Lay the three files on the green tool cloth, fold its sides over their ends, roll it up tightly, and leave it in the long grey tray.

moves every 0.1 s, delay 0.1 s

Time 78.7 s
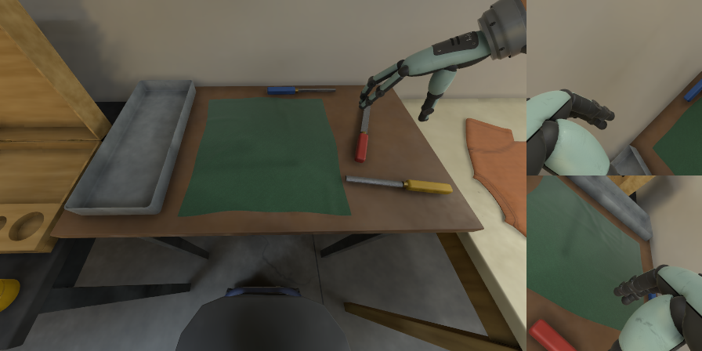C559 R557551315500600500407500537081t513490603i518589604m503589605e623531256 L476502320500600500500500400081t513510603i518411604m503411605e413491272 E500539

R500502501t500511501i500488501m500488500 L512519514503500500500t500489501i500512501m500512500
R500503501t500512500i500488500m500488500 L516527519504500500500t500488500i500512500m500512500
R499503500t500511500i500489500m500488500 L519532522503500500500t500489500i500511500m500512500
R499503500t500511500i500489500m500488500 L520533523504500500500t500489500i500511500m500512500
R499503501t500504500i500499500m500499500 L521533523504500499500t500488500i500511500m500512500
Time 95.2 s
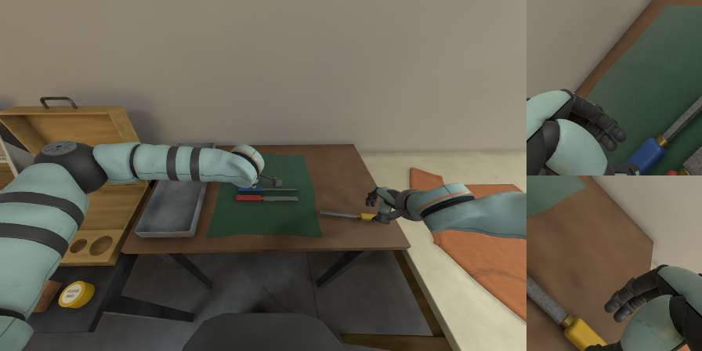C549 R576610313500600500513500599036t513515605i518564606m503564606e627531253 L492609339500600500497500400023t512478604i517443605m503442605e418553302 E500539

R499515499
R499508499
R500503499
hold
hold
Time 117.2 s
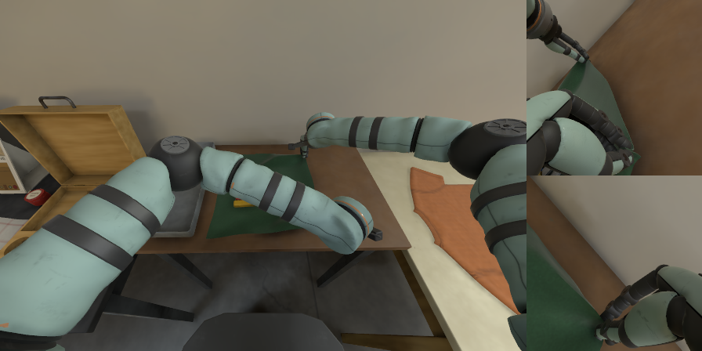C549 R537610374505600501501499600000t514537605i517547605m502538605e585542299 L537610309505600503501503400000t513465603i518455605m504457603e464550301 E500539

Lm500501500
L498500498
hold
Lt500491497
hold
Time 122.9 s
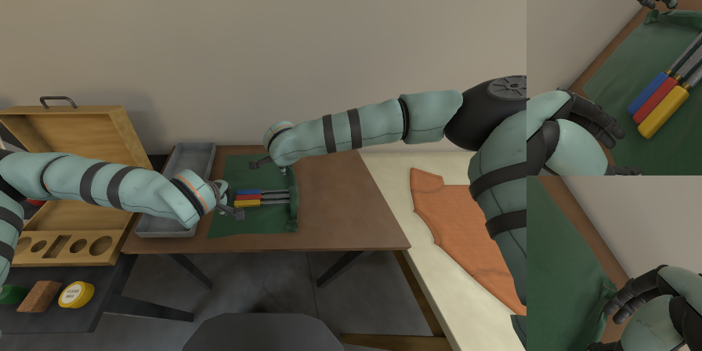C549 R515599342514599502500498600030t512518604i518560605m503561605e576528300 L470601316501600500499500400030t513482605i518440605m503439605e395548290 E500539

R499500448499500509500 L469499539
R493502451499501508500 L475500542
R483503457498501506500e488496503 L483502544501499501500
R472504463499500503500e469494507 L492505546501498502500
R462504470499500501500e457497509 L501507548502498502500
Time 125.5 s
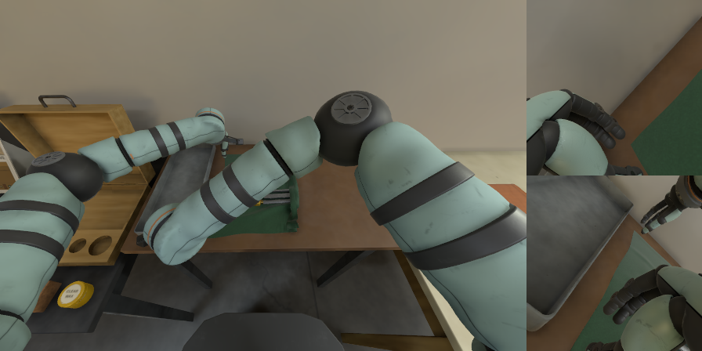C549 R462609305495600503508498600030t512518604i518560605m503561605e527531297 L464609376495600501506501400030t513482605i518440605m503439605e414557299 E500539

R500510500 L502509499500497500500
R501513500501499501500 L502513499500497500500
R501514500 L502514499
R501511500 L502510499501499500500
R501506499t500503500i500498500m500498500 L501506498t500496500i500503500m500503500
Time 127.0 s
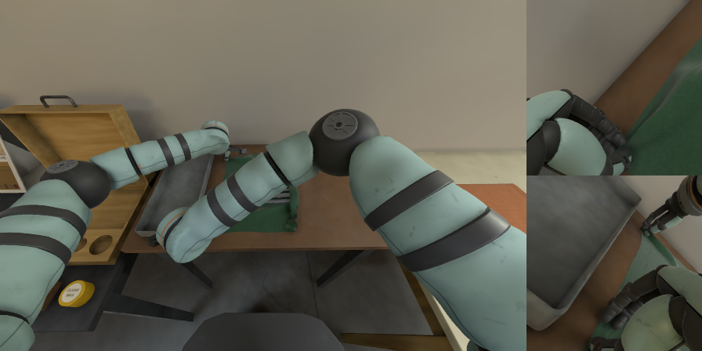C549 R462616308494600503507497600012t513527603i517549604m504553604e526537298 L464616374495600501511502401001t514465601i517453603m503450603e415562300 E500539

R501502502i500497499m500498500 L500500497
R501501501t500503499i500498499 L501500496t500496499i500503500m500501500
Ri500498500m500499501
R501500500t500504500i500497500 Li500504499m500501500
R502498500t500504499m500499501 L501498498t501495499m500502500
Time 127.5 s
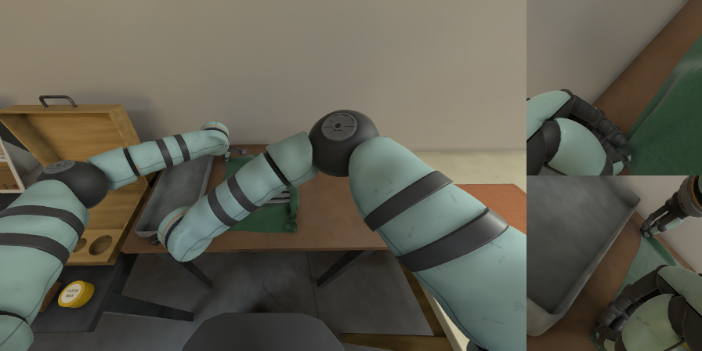C549 R462616309495600504507496600001t514534601i517546603m504549603e526538298 L464616373495600502511502401000t513464602i517453604m503451603e414562299 E500539

R503494500t500505499i500496499m500498501 L502494498
R503488499t500506498i500495498m500498500 L503488499i500505499e504491502
R504485498m500498500e506493501 L504484499t500494498m500501500e504489502
R504486498e506496502 L504486498i500506498m500501500e504494502
R503490499m500499500 L503490498
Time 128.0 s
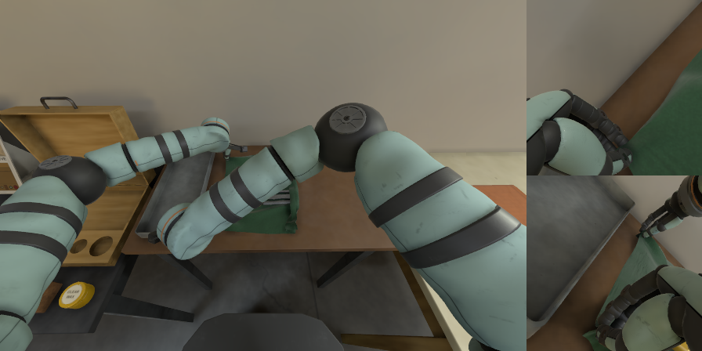C549 R463613309495600504507496600000t513535602i517545604m504546604e528535298 L466613373495600501510502401000t513464602i517453604m503453603e414559299 E500539

Ri500494498 Li500506498m500502500
Rm500499499 L501497499
Rt501506498 L501498499
Rm500499500 Lt501493498i499506498
hold
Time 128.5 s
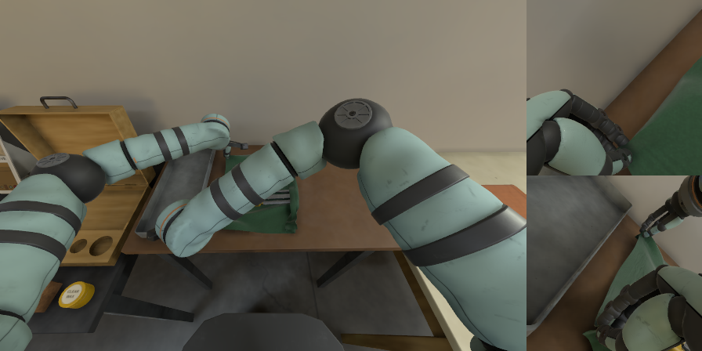C549 R464611309495600504507496600000t513535602i518545604m504545603e529534298 L466611373495600501511502401000t513464602i518453604m503454604e415558299 E500539

Li499507498
Ri499494498m500499500 Lt501493497m501502499
R502497499 L502498499500500501500t501492497
R505495498500500503500t501507498 L504496499500500504500i500508497
R510492498500500507500i499494498m500499500 L508493499500500507500
R516489498500500510500 L514491500500500510500
R520487498500500513500i499493498 L518489501500500513500
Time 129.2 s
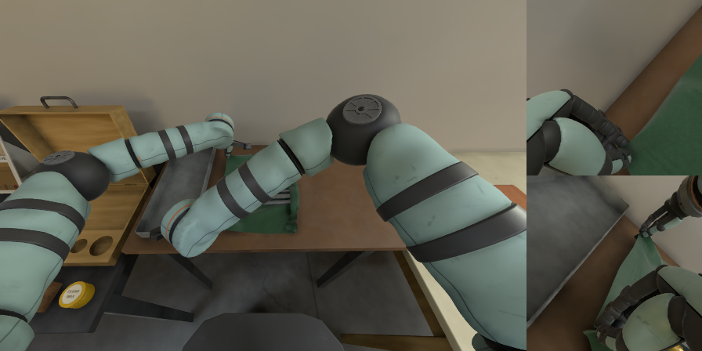C549 R466609309490599504507496600000t513535602i518545604m504545604e533533300 L468609373489599501510502401000t513464603i517453605m504455604e418557301 E500539

R523487498500500515500t501508497m500498499 L520489501500500515500
R524490497500500516500i500493497 L521492500500500516500
R524495497500500515500i500493497 L522495500501500516500
R523500497500500514500e547527505 L522499499501500515500
R521505498500500513500e546538502 L519503499500500514500
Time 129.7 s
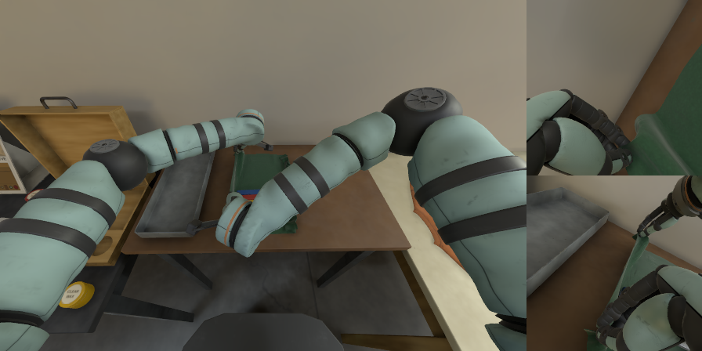C549 R476604308462593505508498600000t512535603i517544605m503544603e555534304 L477606374462593501509505401000t513464603i518453605m504455604e437555304 E500539

R518510499500500512500e540539498 L516508499500500512500
R514514498500500509500e534540495 L513511498501500509500
R511517498500500507500e529541492 L510513498501500507500
R510517498500500507500e527539489 L508514498500500507500
R508514498500500506500e523534488 L507512498500500506500
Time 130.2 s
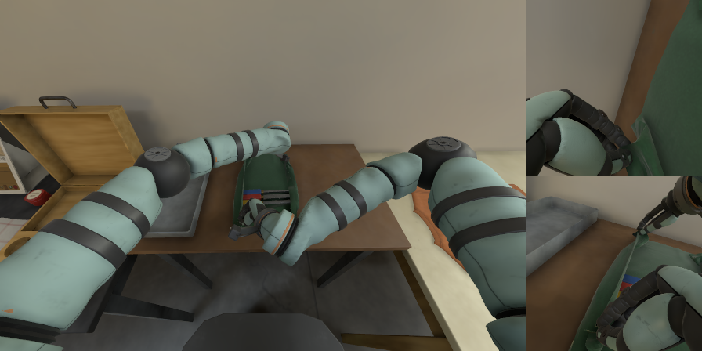C549 R486611307443582504508500600000t512535602i517544605m504543603e579559301 L485611374443582501508507401000t513464603i518453605m504455604e458560302 E500539

R506510499500500504500e516524490 L505508499501500504500
R504506499500501503500e510515493 L502504498501501502500
Re505507496
L498499499500500500500
hold
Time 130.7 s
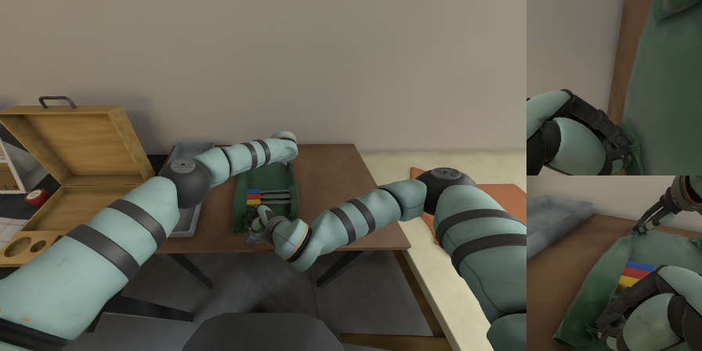C549 R488615307438579505508501600000t512535602i517544605m504543603e583567298 L487615374438579502507508401000t513464603i518453605m504455604e463562300 E500539

hold
hold
hold
R498499500
hold
hold
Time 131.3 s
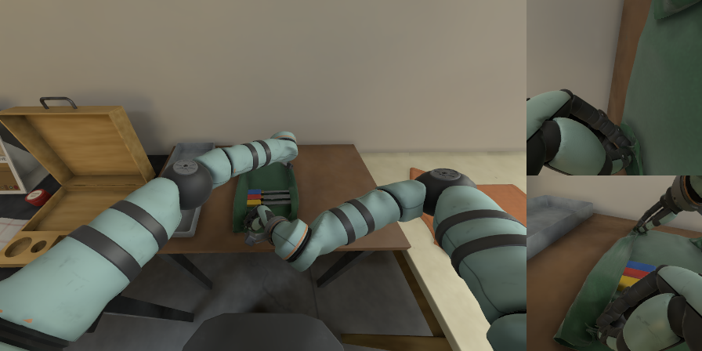C549 R488615307438579505509501600000t511536602i517544605m504543603e583567298 L487615374438579502508508401000t513464603i518454605m504455604e464562300 E500539

hold
Rt502507498i500494498 Lt501493497i500507497m500501500
Rt502500500i500501499m500505501 Lt500500499i500501499m499496501
Rt501489502i500510501m500509502 Lt500510501i500492500m499490501
Rt501484502i500514501m500513502 Lt500515502i500488501m500488501
Ri500512501m500513502 Lt500514502i500489501m500491501
R499499499m500512501 Lt500508501
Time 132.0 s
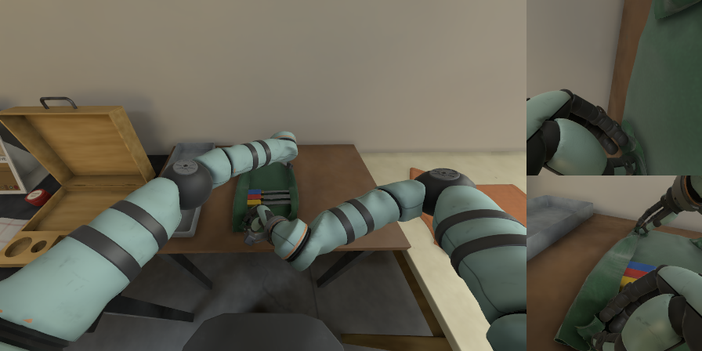C549 R488615307438579505508501600015t513525604i518555606m504552604e583567298 L487615374438579502508508401017t513474604i518445605m503445605e464562300 E500539

Rm500510501
hold
R501499499t500497500i500502500m500508501 L500498498t500503500i500498500m500497500
R506498499e508502497 L503497498
R510494499500500497500m499505501e511501496 L507494497500500498500i500498500
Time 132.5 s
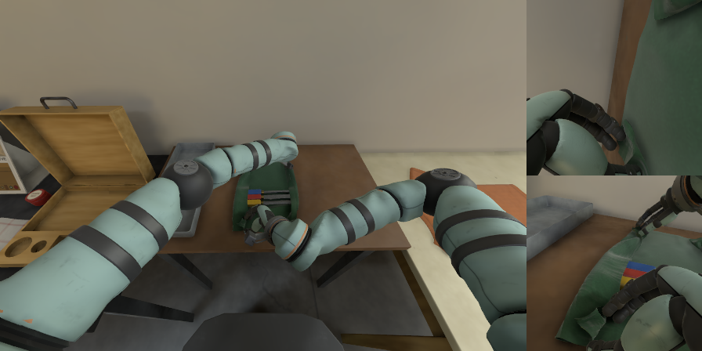C549 R489615307438579505508501600029t513519604i518559606m504563605e583567298 L488615374438579502508508401027t513481605i518441605m503441605e464562300 E500539

R511488499500499492500e507496498 L510489497500500494500
R509483499500499488500m500497500e500491502 L510484498500500490500
R506479499501500485500m500495500e491485507 L506481498500500486500
R506479501501499484500e489477509 L502480496500501484500
R511484508501497485500 L498481493499503485500
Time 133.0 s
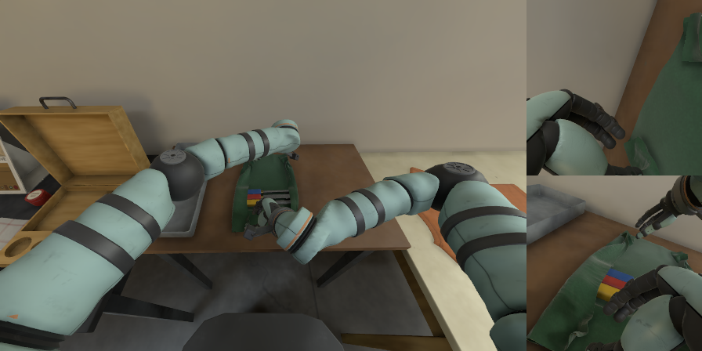C549 R494607307455589505507498600031t513518604i518560606m503563606e584563298 L493609374453588502509507401030t513482605i518439605m503439605e460558301 E500539

R520490517501495488500m500499500 L493484489498506487500
R529497526502493491500 L488488483497511490500
R535501532503492493500 L484492477497514492500
R537502533503491494500 L481494474496515494500e449496496
R535504531502491494500 L479495474496516494500
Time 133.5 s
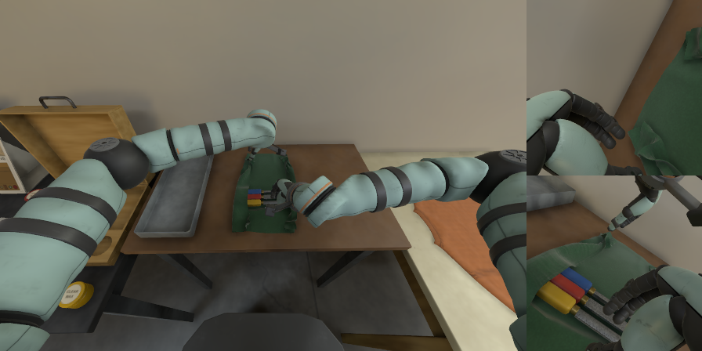C549 R510605321473596504495495600030t513518604i518560606m503561606e595553295 L488602366473596505491502400030t513482605i518439605m503439605e435554304 E500539

R531507525502491494500 L479495474496516494500
R524511516503492494500 L479495474496516494500
R514512507502494496500 L479495475496516494500
R506512501501497498500 L479496475496516495500
R502509499 L480496475496517495500
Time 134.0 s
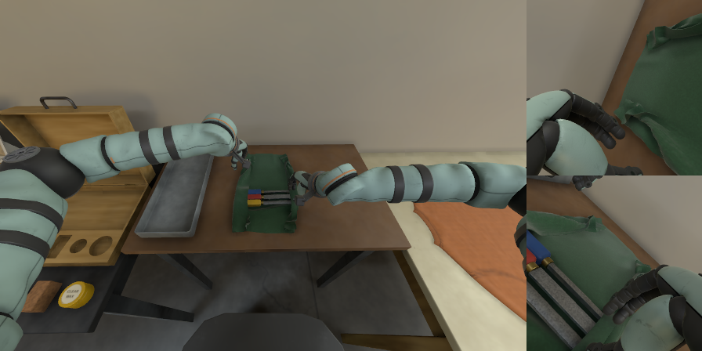C549 R524612331481598504479493598030t513518604i518560606m503561606e607553287 L477600351486599505458499409030t513482605i518439605m503439605e405553296 E500539

R500505498 L480495475496517494500
L480495475496516494500
R498499499 L481496475496516494500
R496499499 L484498475496517495500
R494499499 L489499475497517496500
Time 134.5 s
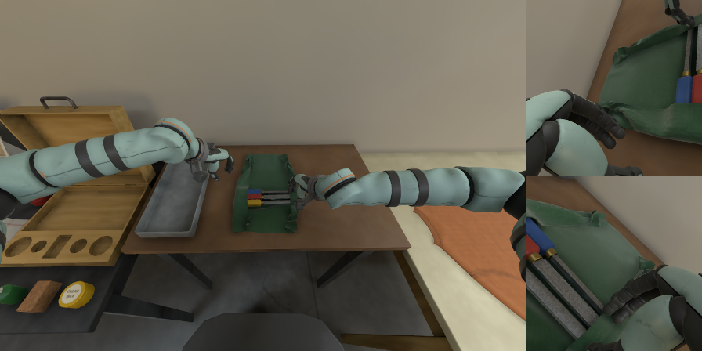C549 R523614331481598504480492598030t513518604i518560606m503561606e607554287 L468598338497600502434500425030t513482605i518439605m503439605e390553286 E500539

R491498499 L496501474498517498500
R489498499m500499500 L501503473499518499500
R489499499e489500508 L503504473500518499500
R489499499 L504504474500518500500
R489498499 L504504473499517500500
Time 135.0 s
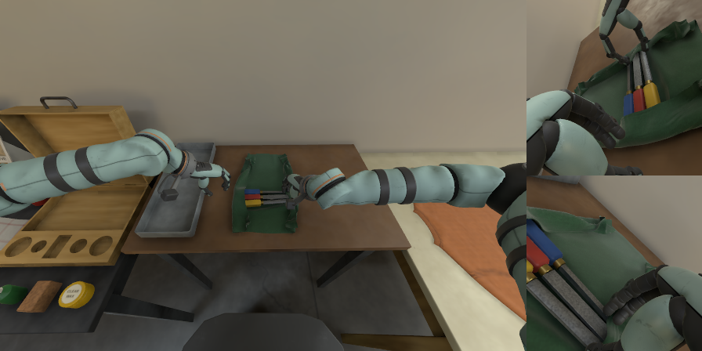C549 R518614331482598504480492598030t513518604i518560606m503560605e603555290 L467600324501600501413501451030t513482605i518439605m503439605e382553278 E500539

R489498499m500501500 L505504473499517499500
R489498499 L505504475500517499500
R489496499 L504502478500514500500
R489492499 L503501483500510500500
R491488499 L502501490500506500500
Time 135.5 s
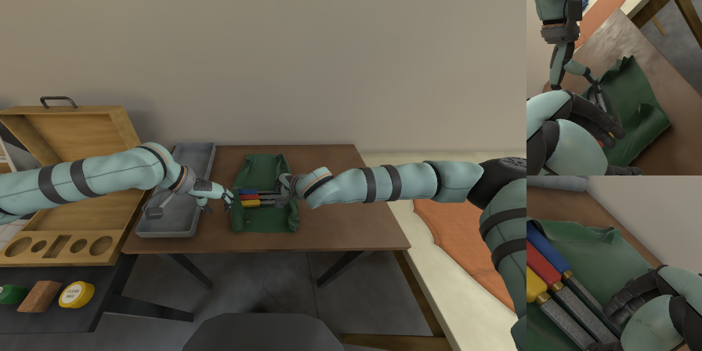C549 R512613331482598504480492598030t513518604i518560606m503561605e597555293 L469603311501600501402501479030t513482605i518439605m503439605e381555275 E500539

R494486499 L501500495499503500500
R497488499
R499493499
hold
hold
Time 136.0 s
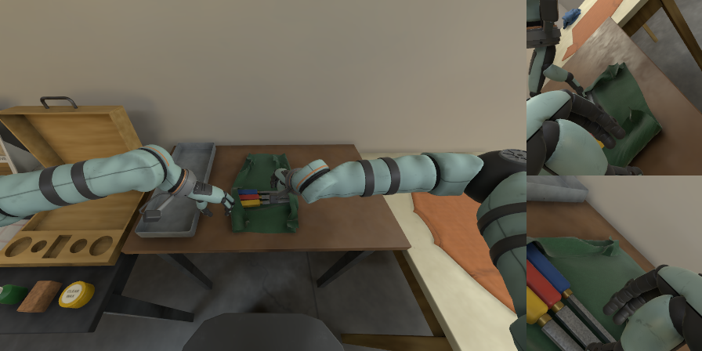C549 R509608331481598504480492598030t513518604i518560606m503561605e595553295 L469603309502600500401501483030t513482605i518439605m503439605e380556275 E500539

R500499499
L500498500
R502498498500498499500 L500499503500500501500
R504497497500495499500 L501499508500501502500
R507496497501491499500 L502500516500502504500
R511494496501486498500 L502501523500502506500
R513494494501484498500 L502502528500503506500
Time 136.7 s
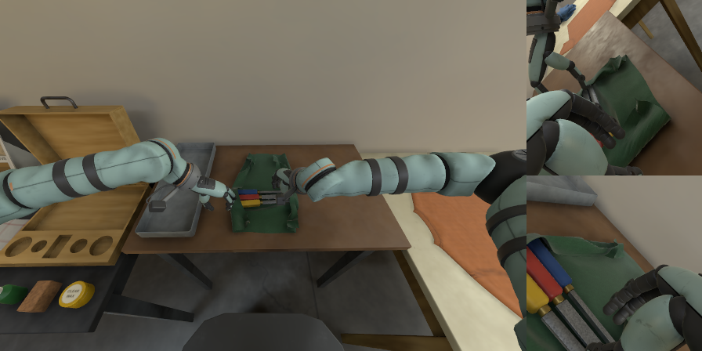C549 R511607330483599503469492595030t513518604i518560606m503561605e598552294 L470604315497600499401497485030t513482605i518439605m503439605e383556278 E500539

R513494494501483497500 L502502529500503507500
R512494493501482497500 L502501528500503507500
R512494493501482497500 L502501527500503506500
R512495492501482497500e510485491 L501501521500502505500
R511496491501482497500 L501500513501501504500
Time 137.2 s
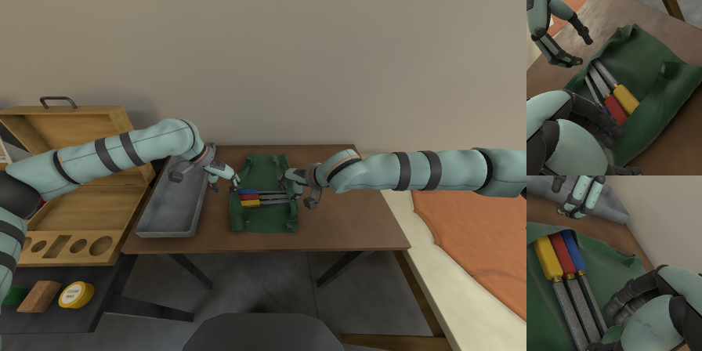C549 R519605326489599500436493577030t513518604i518560606m503561605e607544286 L470605332484599498402484492030t513482605i518439605m503439605e395556289 E500539

R511497490501483497500 L501499506501501502500
R511498489501483497500 L500498501
R511499489501482497500
R510499489501482497500
R510500489501482497500
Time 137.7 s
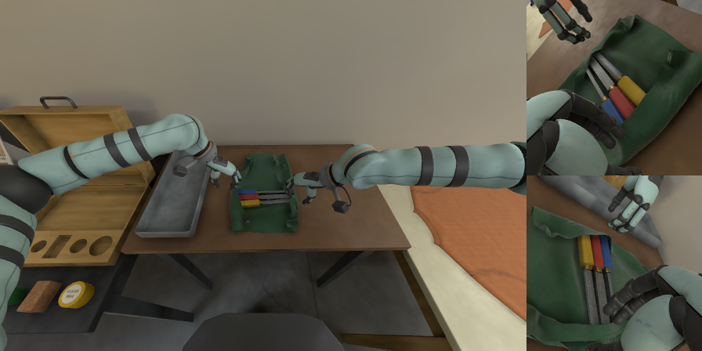C549 R525604321494600499416495554030t513518604i518560606m503561605e611539282 L470605334482598499402482492030t513482605i518439605m503439605e397556291 E500539

R510499490501482497500
R510499489501483497500
R509499489501484498500
R507499492500487498500
R505499495500491498500
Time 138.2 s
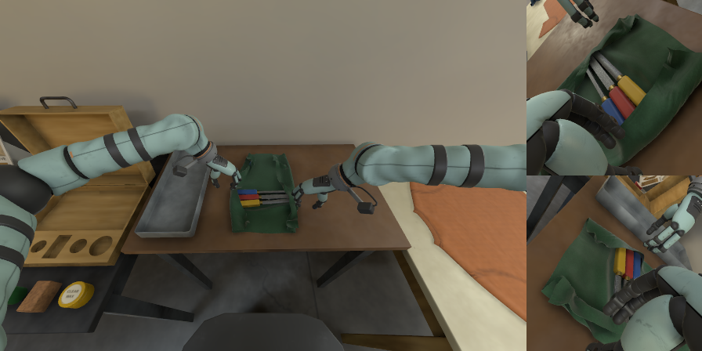C549 R530605316499600500403499524030t513518604i518560606m503561605e614538278 L470605334482598499402482492030t513482605i518439605m503439605e397556291 E500539

R502499497500495499500
hold
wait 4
L499499499
hold
hold
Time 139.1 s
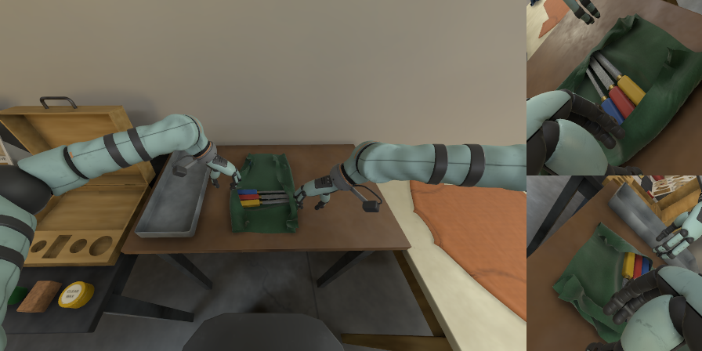C549 R531605315500600500402500518030t513518604i518560606m503561605e615539278 L470606334482598499402482492030t513482605i518439605m503439605e397556291 E500539

R494500493 L500498493500499499500
R487502487 L500497485500499498500
R479503480501500501500 L502497476501498496500
R474504475 L506499468501497494500
R478504478 L511501464500497493500
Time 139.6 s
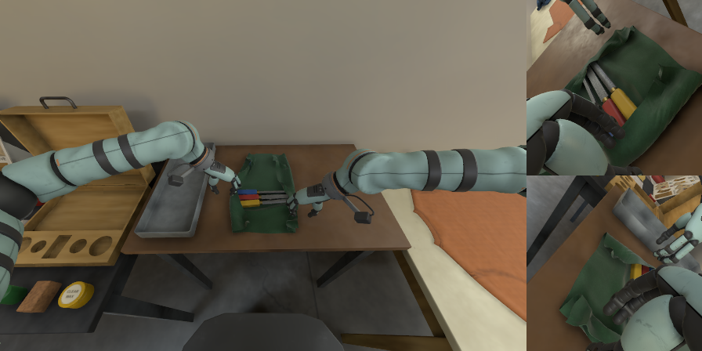C549 R523607308499600501402499518030t513518604i518560606m503561605e611539282 L471605324488599500401488489030t513482605i518439605m503439605e391557286 E500539

R484502486e490501510 L514503463500497493500
R492501492 L516503464500497493500
L516503468500498494500
L512503475500499495500
L507501483500499497500
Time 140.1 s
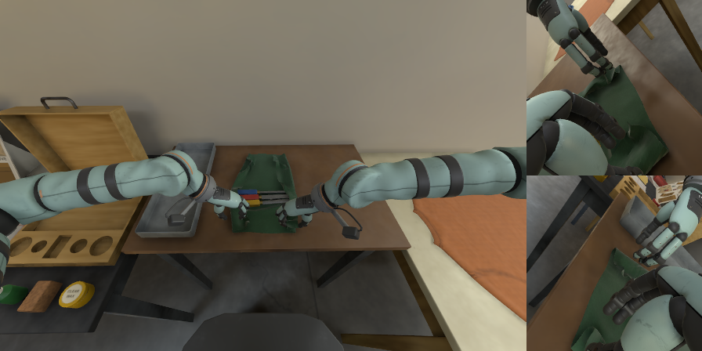C549 R519608304499600501402499518030t513518604i518560606m503561605e609540284 L479608308499600500401499485030t513482605i518439605m503439605e388560282 E500539

L504499491
L501499497500500499500
hold
hold
R500504501500500501500 L500505502
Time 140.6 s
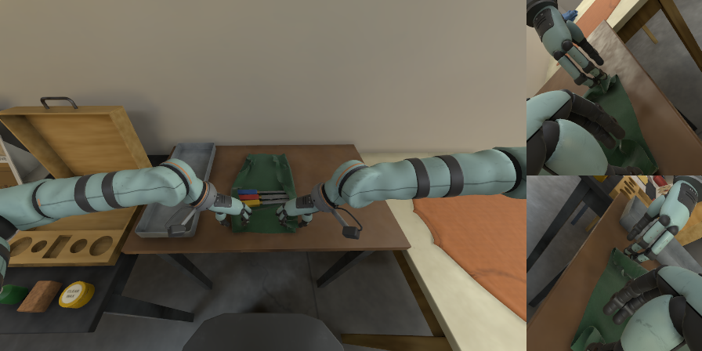C549 R519608304499600500402499518030t513518604i518560606m503561605e609540284 L480608305502600500401502484030t513482605i518439605m503439605e387562281 E500539

R501511504 L500511504
R502515505 L501515504
R502517504 L500517504
R501514501 L500514502
R499508499t500503500i500496500m500497500 L500508500t500496500i500503500m500503500
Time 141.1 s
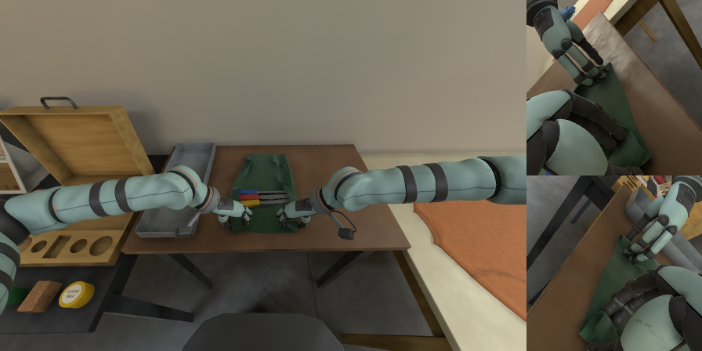C549 R519616306498600500402498518030t513518604i518560606m503561605e608545285 L481616307502600500401502484030t513482605i518439605m503439605e388567281 E500539

Rt500505500i500494500m500495500 L501503499t500494500i500505500m500505500
R498503500i500494500m500495500 L502502499m500505500
R497503501500500501500i500494500m500495500 L502503500t501493500i500505500m500505500
R498503501t501507500m500496500 L503503501t501493500i500505500m500505500
R498503501 L503502501t501496499i500501500m500501500
